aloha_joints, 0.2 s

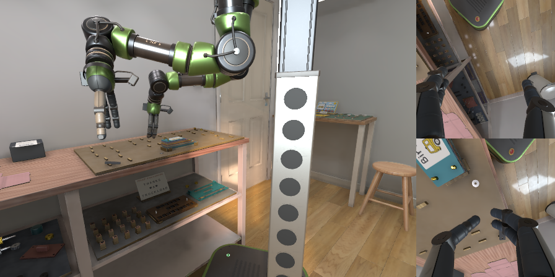R joints -38 4 84 -37 -78 -84, 468 10 112, 10 17 -98, -65 75 6, 19, tips 0 -18 145, 12 17 146, -12 18 147. L joints 22 -12 116 -42 -110 -89, 321 393 213, 0 0 -100, -58 82 0, 126, tips 0 75 145, 12 -74 147, -12 -74 147. Torso joints 839. Base. Camera -90 794 295, 33 -92 -22, -94 -34 -3
[0.381, -0.202, 2.030, -0.729, -1.916, -1.559, 1.00, 0.000, 0.075, 0.145, 0.012, -0.074, 0.147, -0.012, -0.074, 0.147, -0.658, 0.063, 1.462, -0.641, -1.356, -1.465, 0.15, 0.000, -0.018, 0.145, 0.012, 0.017, 0.146, -0.012, 0.018, 0.147, 0.839, 0.000, 0.000, 0.000]

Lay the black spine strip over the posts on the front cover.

[0.383, -0.204, 2.032, -0.728, -1.916, -1.560, 1.00, 0.000, 0.075, 0.145, 0.012, -0.074, 0.147, -0.012, -0.074, 0.147, -0.658, 0.061, 1.465, -0.641, -1.358, -1.466, 0.15, 0.000, -0.018, 0.146, 0.012, 0.017, 0.147, -0.012, 0.018, 0.146, 0.839, 0.028, 0.050, 0.000]
